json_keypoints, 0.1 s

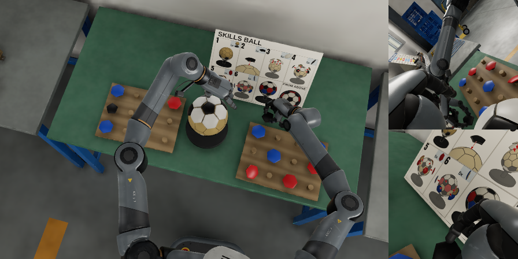R 715 -160 843, -13 32 -94, 93 37 -1, 13, tips 16 26 123, 25 66 124, 6 45 63, -14 43 56. L 662 46 1064, 8 -19 -98, 26 95 -16, 62, tips 17 7 123, 28 -99 126, 6 -44 75, -13 -40 67. Base. Camera 103 66 2334, 32 5 -95, 14 -99 0
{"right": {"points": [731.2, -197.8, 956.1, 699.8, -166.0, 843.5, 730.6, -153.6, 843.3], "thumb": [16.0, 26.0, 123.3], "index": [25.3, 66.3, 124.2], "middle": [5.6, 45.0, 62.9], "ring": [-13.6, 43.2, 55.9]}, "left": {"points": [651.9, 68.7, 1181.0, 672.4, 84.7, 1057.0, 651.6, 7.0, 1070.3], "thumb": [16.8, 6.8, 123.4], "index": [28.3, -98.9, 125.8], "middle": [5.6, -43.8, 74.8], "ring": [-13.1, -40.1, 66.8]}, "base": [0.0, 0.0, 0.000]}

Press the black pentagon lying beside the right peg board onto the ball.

{"right": {"points": [726.9, -197.2, 964.9, 703.1, -162.8, 852.0, 721.6, -155.4, 852.1], "thumb": [17.0, 35.0, 121.3], "index": [24.8, 58.7, 122.4], "middle": [5.6, 45.1, 62.8], "ring": [-13.4, 42.8, 56.3]}, "left": {"points": [663.7, 66.0, 1186.0, 687.2, 57.9, 1064.1, 676.6, -3.7, 1083.8], "thumb": [16.8, -6.6, 123.9], "index": [27.3, -90.7, 125.2], "middle": [5.6, -43.8, 75.4], "ring": [-13.1, -40.1, 66.3]}, "base": [-0.1, 0.0, 0.000]}
